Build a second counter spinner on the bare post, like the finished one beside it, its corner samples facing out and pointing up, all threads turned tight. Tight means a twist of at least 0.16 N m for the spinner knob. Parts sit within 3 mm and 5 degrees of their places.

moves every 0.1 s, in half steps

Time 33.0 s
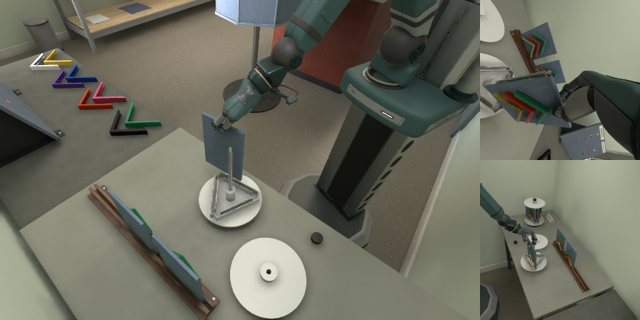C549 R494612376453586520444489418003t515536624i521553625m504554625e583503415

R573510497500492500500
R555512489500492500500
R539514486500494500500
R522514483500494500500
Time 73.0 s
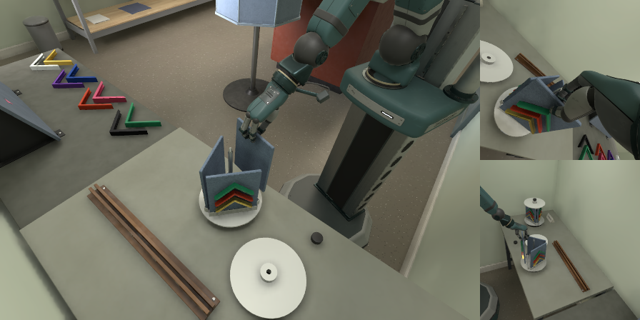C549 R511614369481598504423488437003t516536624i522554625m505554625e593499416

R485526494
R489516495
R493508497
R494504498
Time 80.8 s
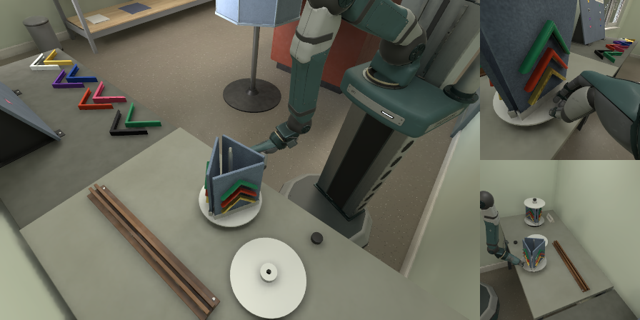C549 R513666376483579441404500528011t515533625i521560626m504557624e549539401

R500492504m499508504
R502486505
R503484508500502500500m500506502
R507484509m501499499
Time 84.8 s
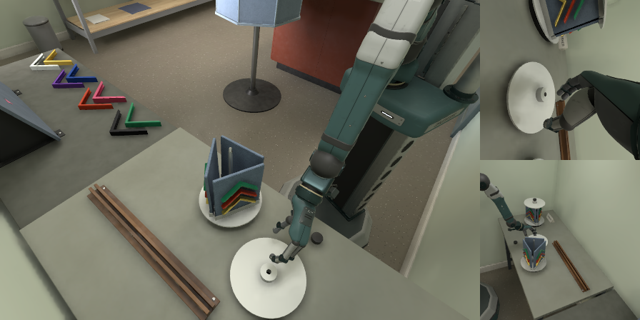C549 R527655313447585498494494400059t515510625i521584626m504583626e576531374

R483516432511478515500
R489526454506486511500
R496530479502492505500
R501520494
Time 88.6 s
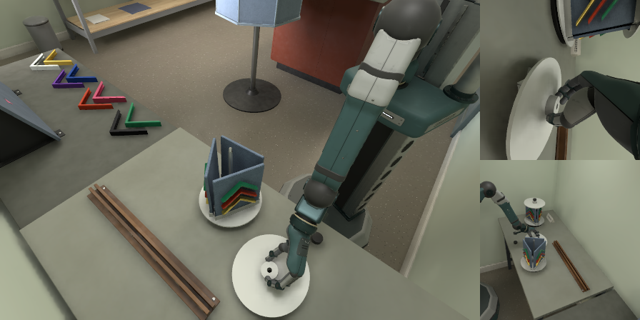C549 R524666302440580496506500400035t516521624i522573626m504568625e574543367

R500512500m500499499
R502508501t500510498
R502508501
R500508500i499490498
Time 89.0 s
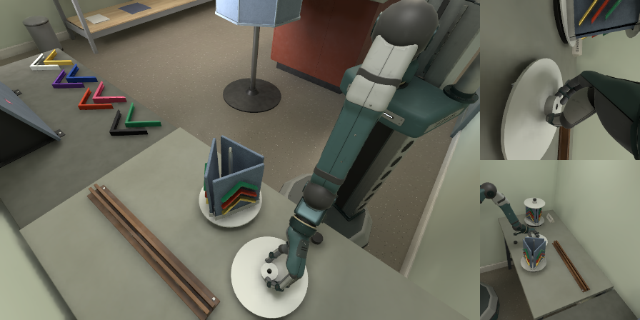C549 R524668302440580496506500400036t516520624i522572626m504568624e573546366

R500506500m501500501
hold
hold
R499502502t499509499i499493499
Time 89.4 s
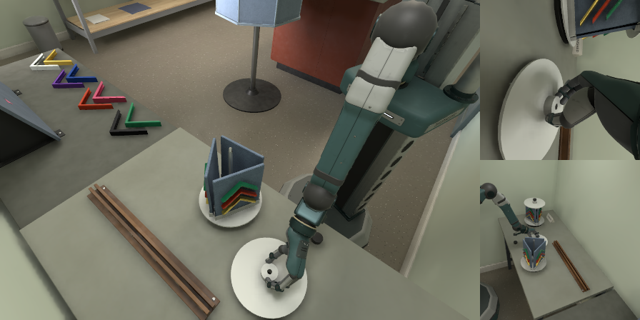C549 R524669302440580496506499400036t517520625i521572626m504568624e573546366

Rt499503499i500498499m500501500
R499500502t500499500i500501500
Rt500497500i500503500m500504500
Rt500495500i500505500m500506500
Rt499489500i500512500m500516501
Rt499492500i500509500m500515501
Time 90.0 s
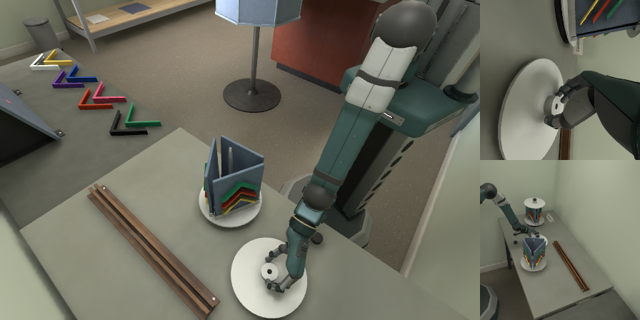C549 R524669302440580496506500400048t517514625i522579626m504575624e573546366

Rt499495500m500510501
Rt499499500
Ri500499500
Rm500499500
hold
R500498500
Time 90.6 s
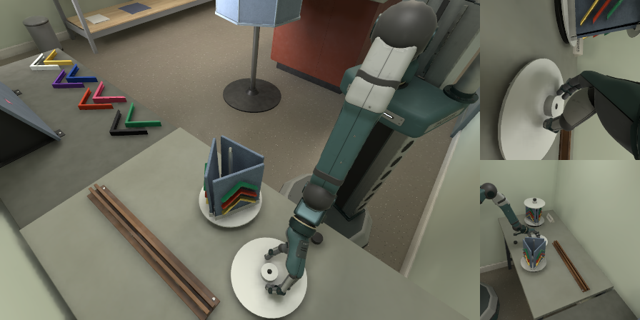C549 R524669302440580496506500400060t516509625i521584626m504584625e573546366

R498494499500504496500
R498492499500508489500
R498492499501512483500
R499492497500516480500
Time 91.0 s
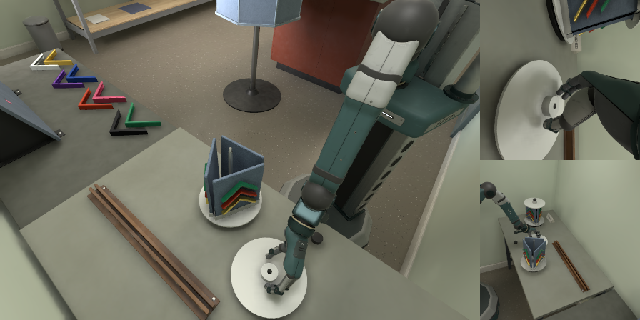C549 R524668302448585500499500400060t516509625i521584626m504584625e573545366

R499494497498514484500
R498496499500510489500
R500498500501506494500
R500500500
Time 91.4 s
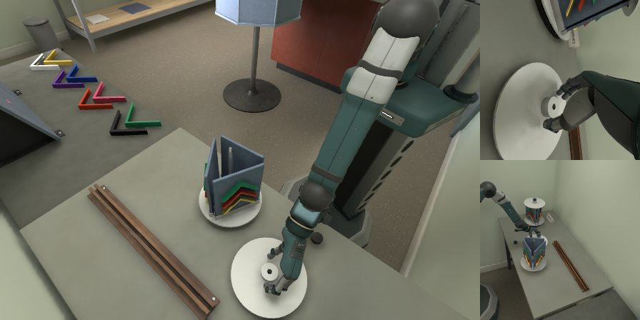C549 R524667302455589503493500400060t516509625i521584626m504584625e573544367

hold
R500500500500500500500
Rt500504500i500496500m500495500
R500502500
R500506500i500496500m500495500
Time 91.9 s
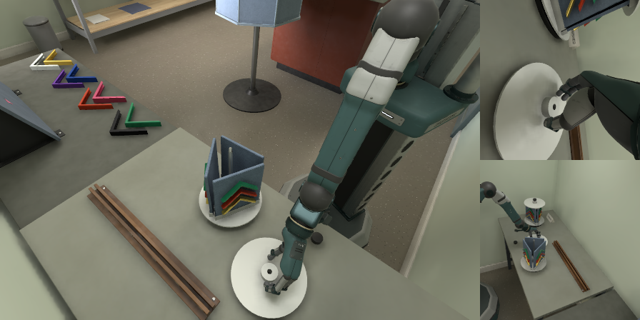C549 R524668302455589503493500400053t516512625i521580626m504580625e573544367

R499510502t499504500i500495500m500495500
R499510502t499504500i500494500m500495500
R500508500t500504500i500494500m500495500
R500506500t500504500i500493500m500495500
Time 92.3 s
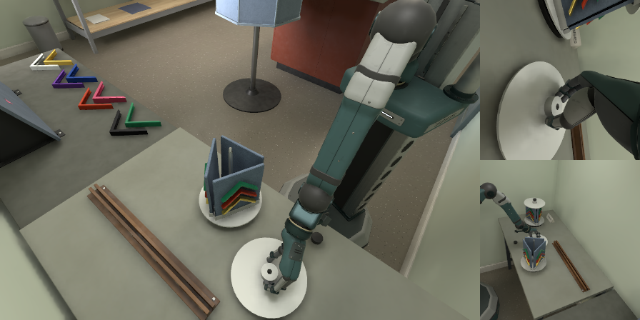C549 R524670302455589503493500400043t515516625i521574626m504574625e573545366

R500504500t500504500i500493500m500495500
Rt500505500i500498500m500495500
Rt500500499m500495500
Rt500505499i500495499m500499500
Rt501512498i499490498m500498499
R499502502t501520497i499486497m500496498
Rt502521496i499486496m500495498
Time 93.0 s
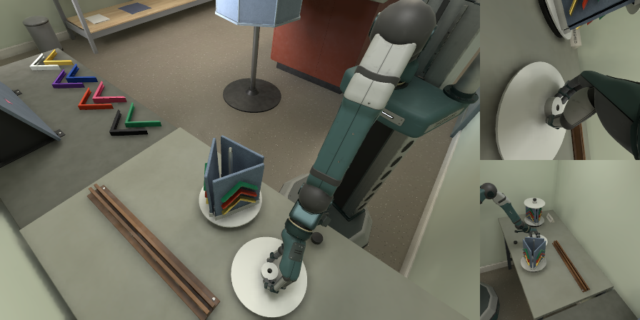C549 R524670302455589503493500400037t515518624i521570626m504570625e573546366

Rt502521496i500486496m501494498
R500500500
R500490500
R500476500
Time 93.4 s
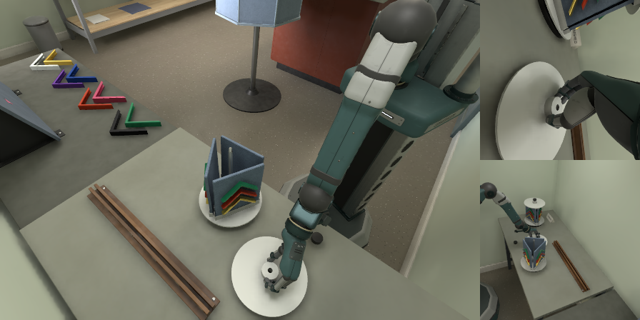C549 R524669302455589503493500400037t515518624i522570626m504569625e573545366

R498458499
R500448500
R500452500
R500464500
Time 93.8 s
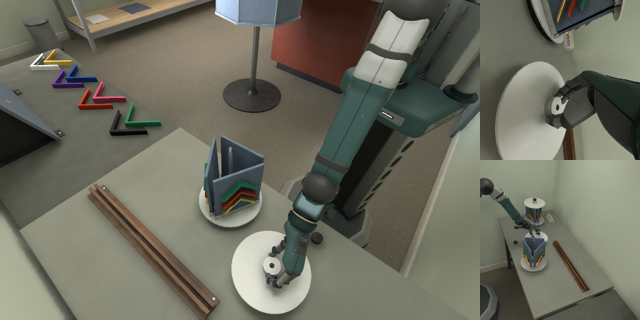C549 R524659302455589503493500400037t515518625i522570626m505569625e575538369

R500480500
R499494502
hold
hold
R499480508500502500500
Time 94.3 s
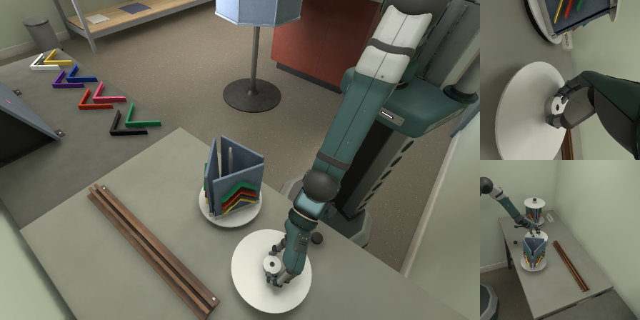C549 R524658302455589503493500400037t515518625i522570626m505569625e575536370

R497458516
R495434526501504498500
R493414536501506498500
R491404542501506498500
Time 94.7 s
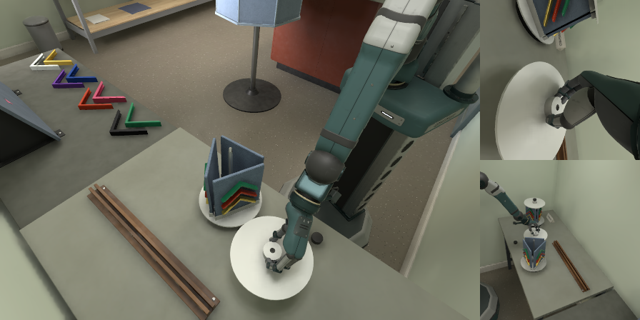C549 R523644307456589505490500401037t515518625i522570626m505569625e578526377

R489402545503506499500
R486402548503508499500
R485404550500508500500
R482406553500510500500
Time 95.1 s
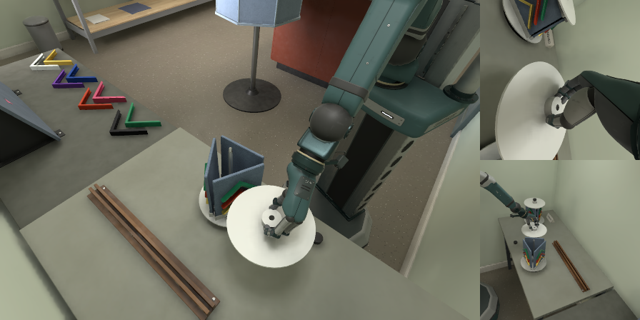C549 R521623317456590508484501401037t515518625i522570626m505569625e585512390

R477410558500510500500
R470418565499512502500
R465428572497516501500
R455446579497518503500
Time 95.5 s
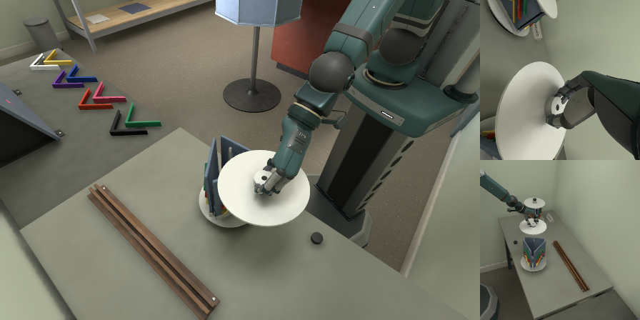C549 R515606331457589510475499403037t515518625i522570626m505569625e591503403

R447466584496520505500
R441480586498520504500
R440488585500520500500
R446496575503518497500
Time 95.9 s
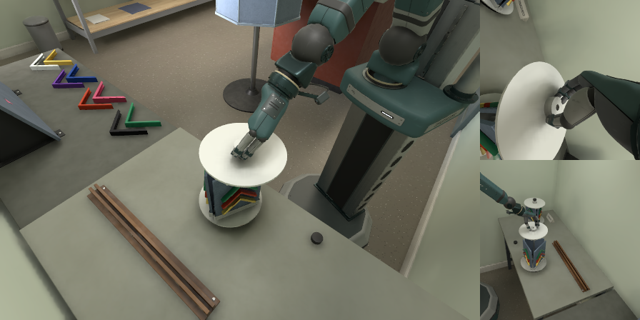C549 R503600349457589515460497408037t515518625i522570626m505569625e591500411

R458502558504514495500
R474518535503510497500
R486530518
R494530508t503521496
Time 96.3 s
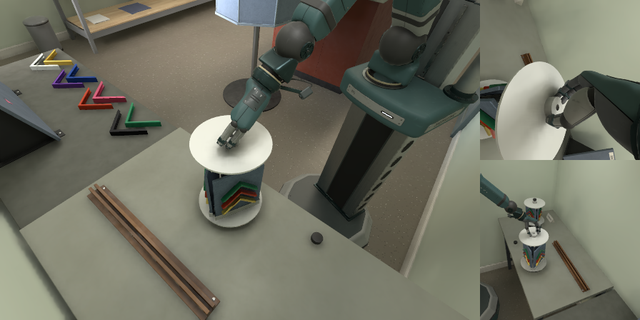C549 R497604357460590520454499411037t515518625i522570626m505569625e587501411

R498524504
R502512501500500500500
hold
hold
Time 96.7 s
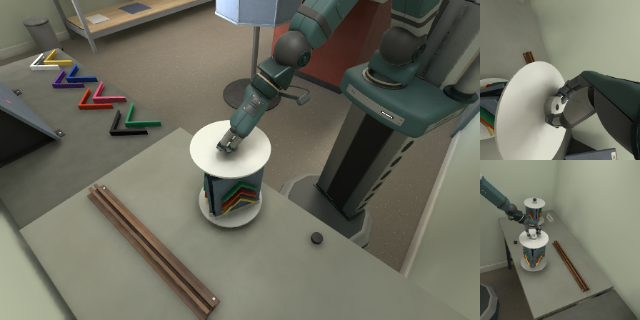C549 R497608358460590520454499411037t516518625i522570626m505569625e586502410

hold
R500500500502498501500
R498502499504496500500
R498504499504496500500
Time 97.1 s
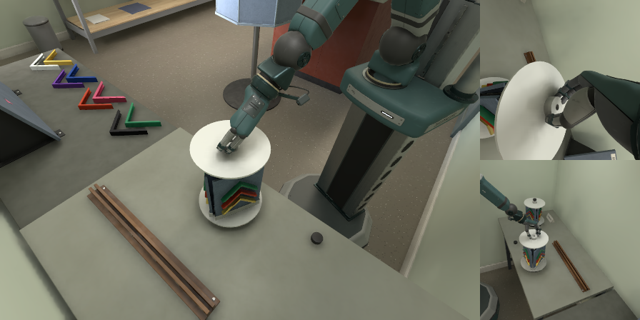C549 R497608358460589521455501411037t516518625i522570626m505569625e585503410

R500508500
R502508501
R502508501
R500508500
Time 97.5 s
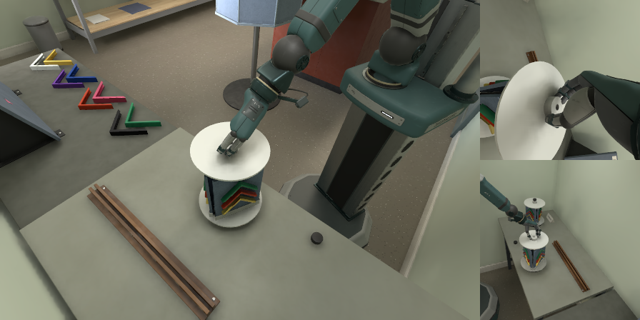C549 R497610358460589521456502410037t516518625i522570626m505569625e584503409

R500510500
R500510500
R500510500
R502510501
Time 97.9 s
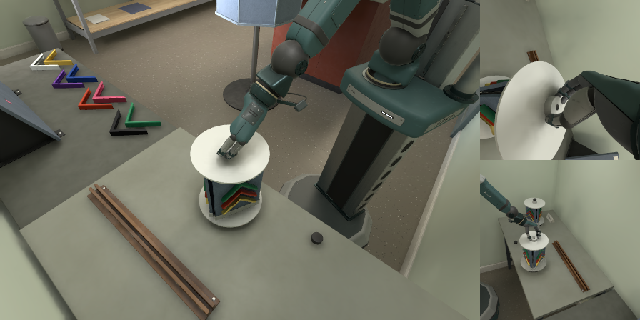C549 R497613358460589521456502410037t516518625i522570626m505569625e583504408

R502510501t500520496i499486497
R500508500
R500508500
R500508500
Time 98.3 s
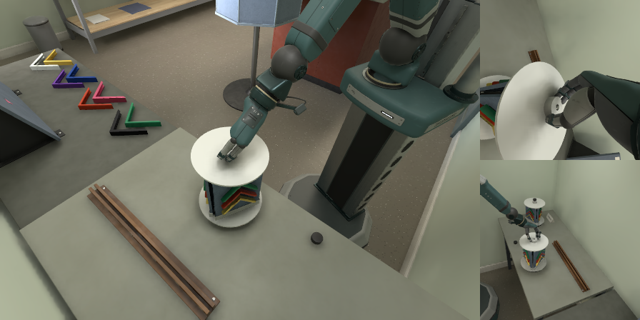C549 R497615358460589521456502410037t516518625i522570626m505569625e582505408

R500510500
R500510500
R500508500498502499500
R500506500
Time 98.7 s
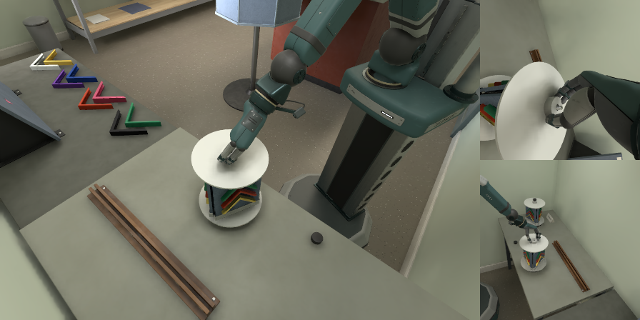C549 R497617358460589521455501411037t515518625i522570626m505569625e580506407

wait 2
R499500502
hold
R499502502t501510498i500493498m500497499
Rt500499500i500499500m500499500
R499500502t500498500i500502500m500502500
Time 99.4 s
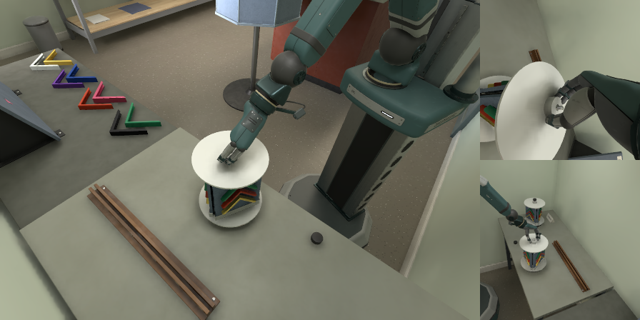C549 R497618357460589521455501411038t516517625i522570626m504569625e580506407

Rt500496500i500505500m500505500
Rt500492500i500514500m500512500
Ri500514499
Rt500498500i499512499m500507500
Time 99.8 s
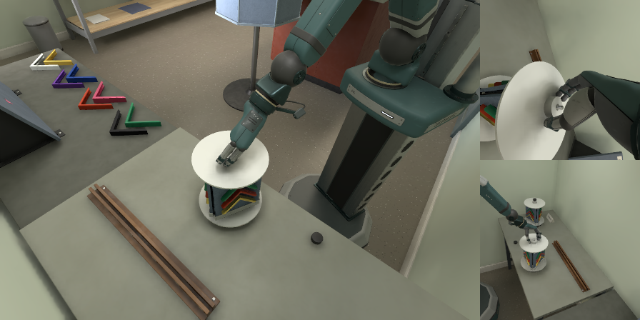C549 R497617358460589521455501411051t515511625i522578626m504577625e580506407

Rt500502500i499505499
Ri500498500
hold
Ri500496500
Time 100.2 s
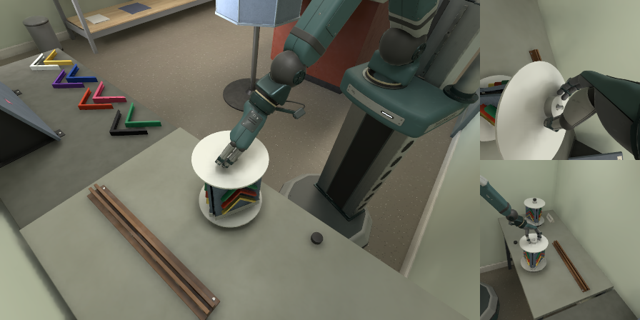C549 R497618358460589521455501411057t515512625i521584625m504581625e580506407

Ri500498500
hold
R500492500
R500480500
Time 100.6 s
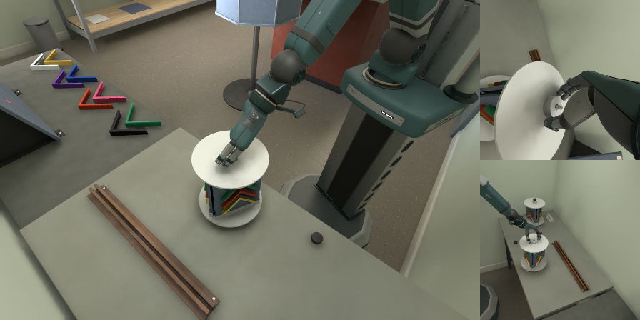C549 R497616358460589521455501411055t515512625i521582625m504581625e581506407

R500466500499504497500
R499456502494510493500
R497454501491514492500
R497458501488520488500
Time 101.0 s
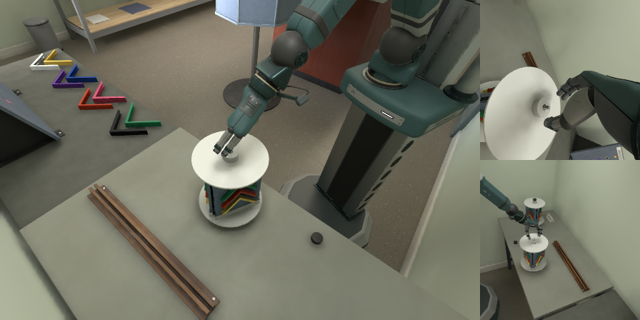C549 R497607358467592519448499415055t515512625i521582625m504581625e585503410

R497464501488520488500
R497472501489518489500
R497480501492512492500
hold
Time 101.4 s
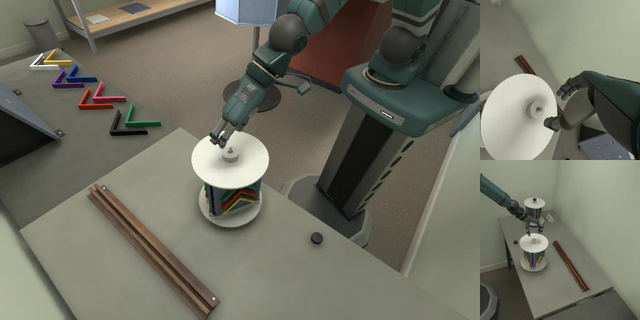C549 R497602358475596516438497421055t515512625i521582625m504581625e587501412

hold
hold
Ri500501501m500499500
Rt500495500i499507501m500490497
Rt500486501i497515501m500471480
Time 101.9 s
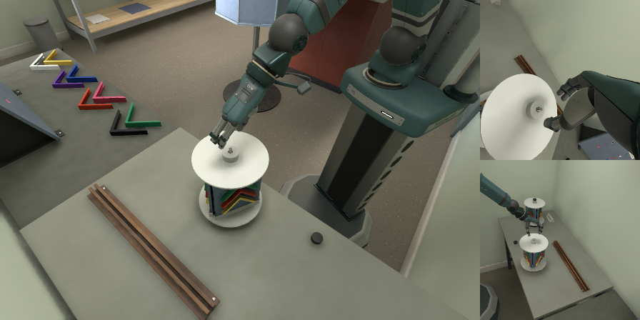C549 R497602358475596516438497421056t515510625i521586626m504576623e587501412

Rt500479499i495520498m501465461
Rt500481498i495516498m502474456
Ri497510497m502489469
Ri499504499
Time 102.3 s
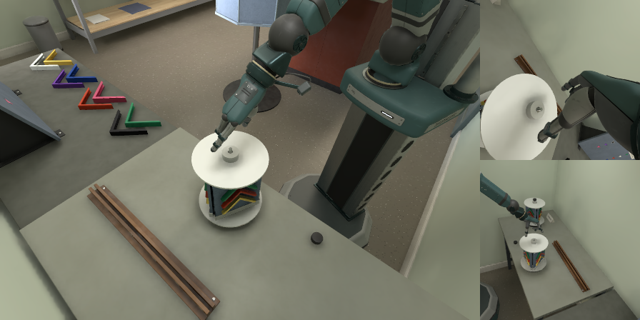C549 R497602358475596516438497421070t515489623i516605624m506544577e587501412

Rm500500495
hold
Rt500501500i500495501
R511504496t500511501i500488502
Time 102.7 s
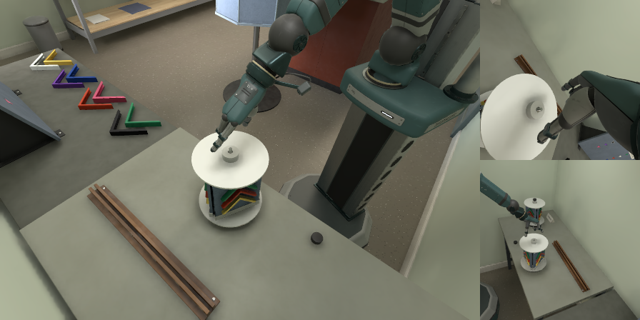C549 R497602358475596516438497421071t515488623i516605624m506544575e587501412

R525512487497500497500t500514501i500486501
R546522474495498496500t500514501i500486501
R566534463494496493500t500512500i500488500
R576544459494496493500t500502500i500498500
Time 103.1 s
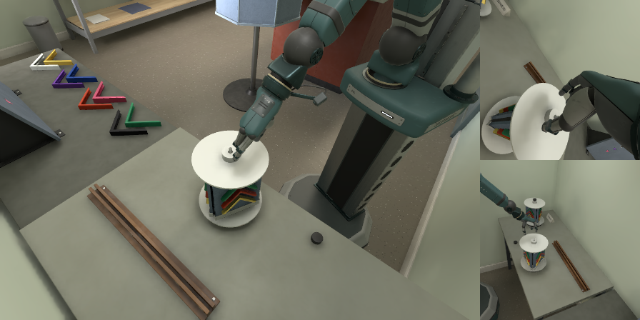C549 R509608352479597512440497420044t515506625i516586626m506544575e589501410

R579552458492494492500t500507500i500494500m500500498
R579558458494494493500m500499500
R578562460495494491500t500504500
R577566461495494491500t500499500i499500500m500500501
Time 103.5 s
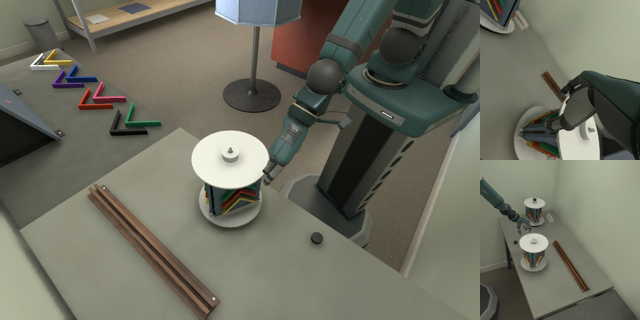C549 R526621343484598507443497418038t515510625i516582626m506543574e590502405

R574568464494494493500t500506499i500493499m500500499
R571572465497494492500t499500500i500499500m500501500
R571574467497494492500t500508499i501492499m500500498
R571574467497494492500t500499500i500504500m500500501
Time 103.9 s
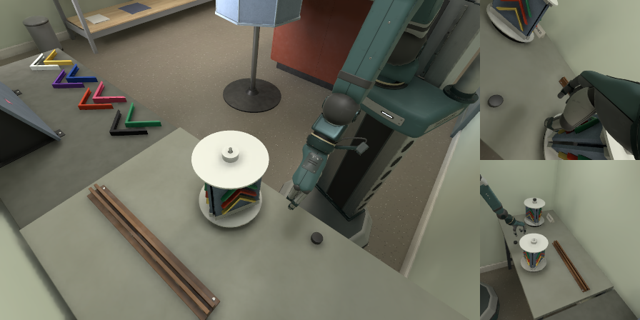C549 R541638336489599504447498415032t515514624i516577625m506544573e587508395

R571574467495494491500
R568574468495496491500m500500501
R565576469496498489500
R556568472496500489500
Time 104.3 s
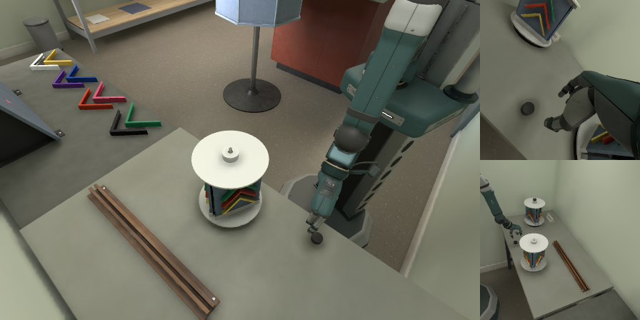C549 R556654330496600501449499414036t515512624i515582625m506543574e585517382

R542560479498502490500
R527550488
R513544495499500497500
R505528498
